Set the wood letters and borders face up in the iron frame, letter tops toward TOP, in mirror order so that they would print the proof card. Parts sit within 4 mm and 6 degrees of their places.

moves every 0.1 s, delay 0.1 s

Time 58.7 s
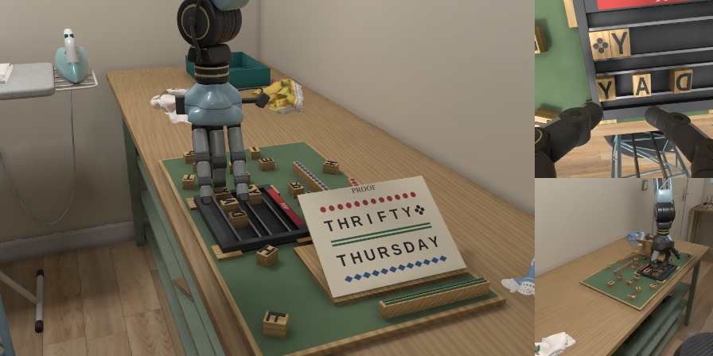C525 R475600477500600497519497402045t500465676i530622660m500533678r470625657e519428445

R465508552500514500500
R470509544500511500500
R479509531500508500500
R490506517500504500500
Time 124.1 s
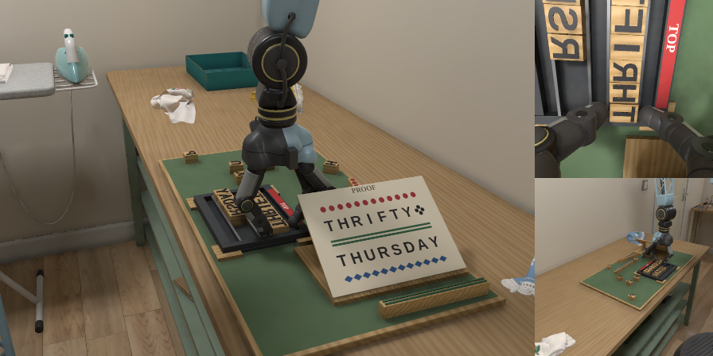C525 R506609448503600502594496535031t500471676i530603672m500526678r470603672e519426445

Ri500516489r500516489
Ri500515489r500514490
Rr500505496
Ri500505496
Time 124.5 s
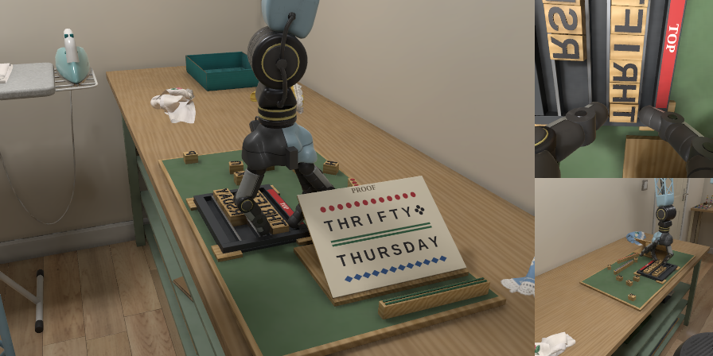C525 R506609448503600502594496535032t500471676i530618662m500527678r470617664e519426445

Ri500504497r500505496
Rr500505496
R500493500r500505496
R500481500
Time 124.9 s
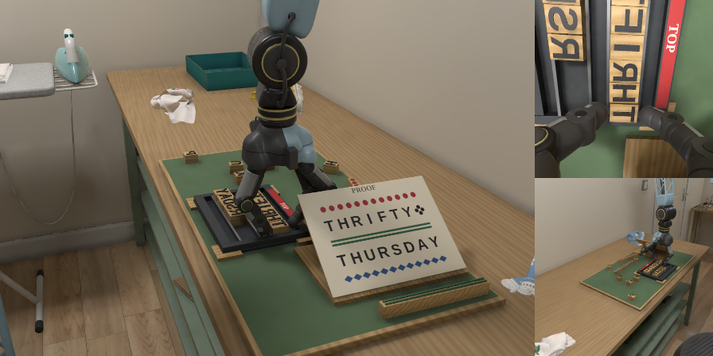C525 R506609448503600502594496535032t500471676i530624658m500527678r470621660e519426445

R500470500r500502498
R500466500i500501499r500502498
R500472500500500501500r500503497
R500485500
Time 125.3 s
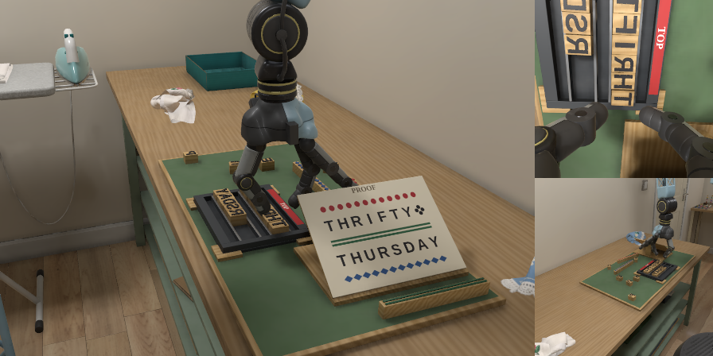C525 R506598448504600502594496535032t500471676i530624657m500527678r470622660e516415445

hold
Rr500504496
hold
Rt500499500m500501500
Rt500491503m500510503
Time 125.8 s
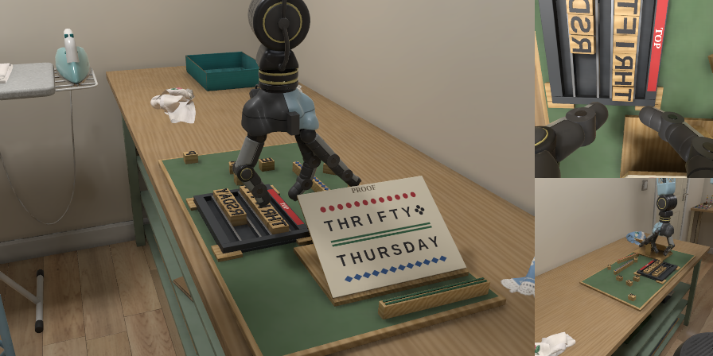C525 R506596448503600502594497535033t500471676i530625657m500527678r470622659e515411444

Rt500470507m500530506
Rt500450503m500547503
Rt500445497m500548498
Rt500462494m500538494
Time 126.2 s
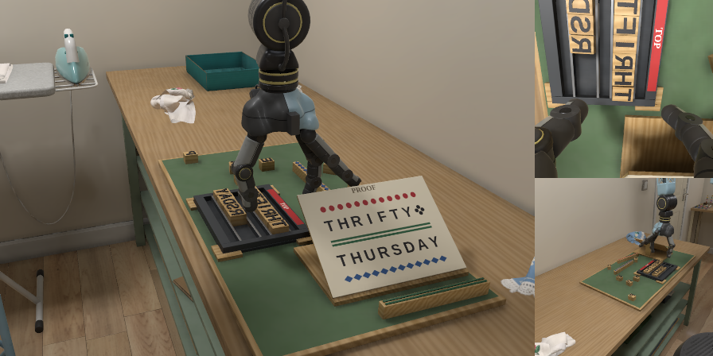C525 R506596448503600502594497535099t500439683i530625657m500561684r470622659e515411444

hold
Rt500489496
hold
Rt500498499m500499500r500503498
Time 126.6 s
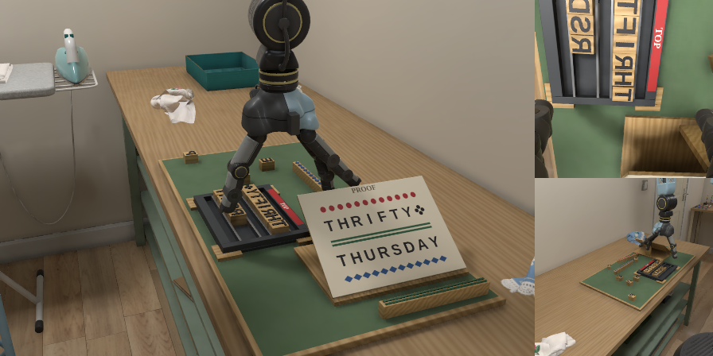C525 R506596448503600502594497535152t500410677i530625657m500590678r470622659e515411444

R499499502t500504500m500495500
R498499505t500508500m500491500
R497499510500501500500t500510500m500490500
R496499513t500510499m500489499
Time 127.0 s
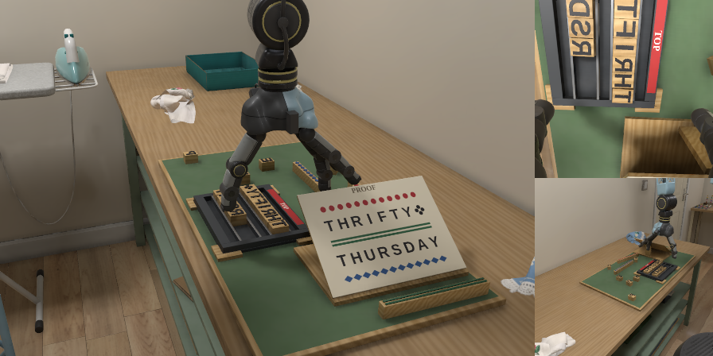C525 R505595449503600502594497535145t500414676i530625657m500583679r470624657e514411445

R495499516500501500500t500509500m500489500
R495499516500501500500t500507500m500489500
R495500517500502500500t500506500m500490500
R495500516t500506500m500489500
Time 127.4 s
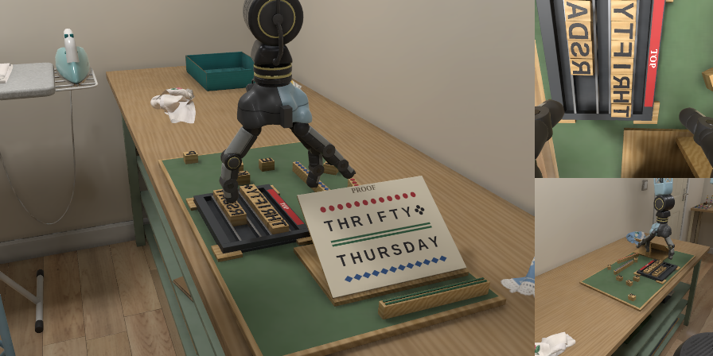C525 R503595455503600502594497533122t500424677i530625657m500570678r470625657e512411451

R494501516500501500500t500507499m500489500
R495501516500501500500t500508499m500488500
R495501517500502500500t500508499m500488500
R495500517t500509500m500488500
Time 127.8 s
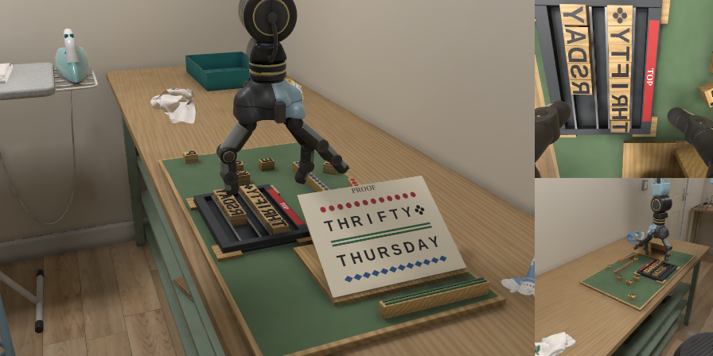C525 R502595462503600502595497531101t500432676i530625657m500556678r470625657e510411457

R494501516500501500500t500509500m500488495
R494501516500501500500t500509500m500488489
R494501516t500510500m500489485
R495501517500501500500t500510500m500490487
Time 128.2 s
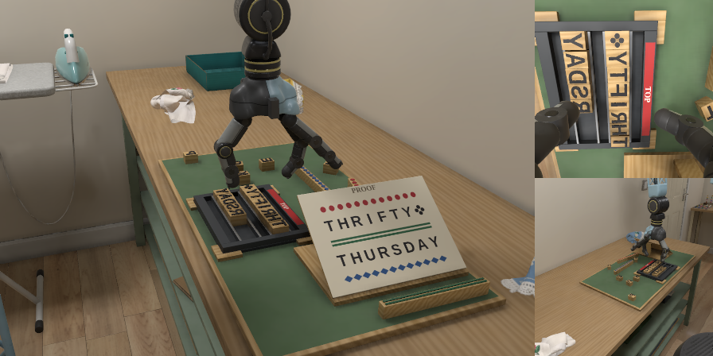C525 R499596469503600501596497529076t500441676i530625657m500540671r470625657e507412464

R495502516t500510499m500491492
R495502516500502500500t500510494m500490496
R495502516t500511489
R495502517t500511485
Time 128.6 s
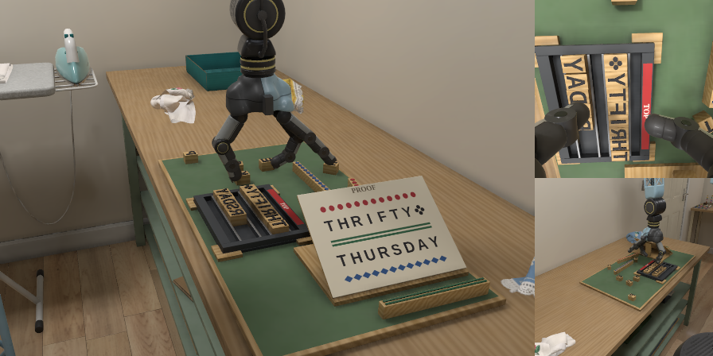C525 R497597475503600501596497527052t500453673i530625657m500529660r470625657e504412470

R495502516500501500500t500510487
R495502516t500510491
R495502516500502500500t500508496m500499500
R495502516t500507499
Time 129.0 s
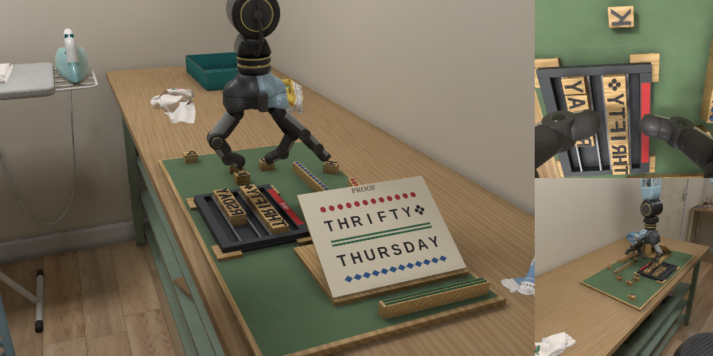C525 R495597482503600501596497526036t500467658i530625657m500526660r470625657e500413476

R495502516500501500500t500494504
R495503516500501500500t500503501
R495503516
R494503516500502499500
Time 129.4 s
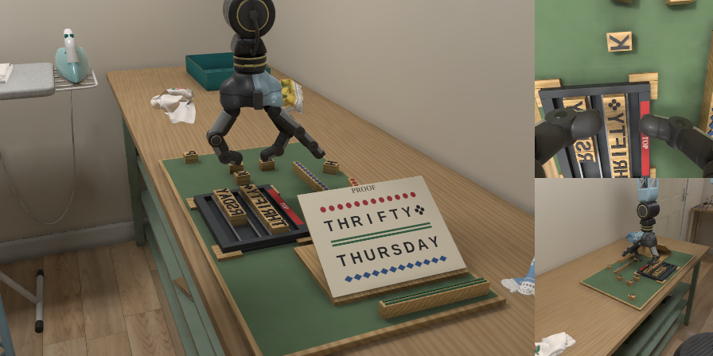C525 R494599489502600501597497524034t500468659i530625657m500525660r470625657e496414482

R494503516
R494503516500501500500
R496503516500501500500
R496503516500501500500
